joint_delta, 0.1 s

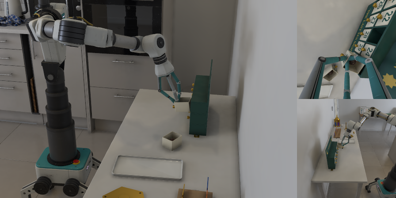R joints 111 54 -123 108 77 -58 70, 670 -292 139, 35 1 -94, 92 -20 34, 0, tips 0 -4 197, 3 5 199, -3 4 199. Torso joints 354. Base. Camera 695 -1852 879, -9 90 -42, 100 10 0

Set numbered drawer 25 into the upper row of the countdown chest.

R499465526409628467368581t500540478i452469463m548469462
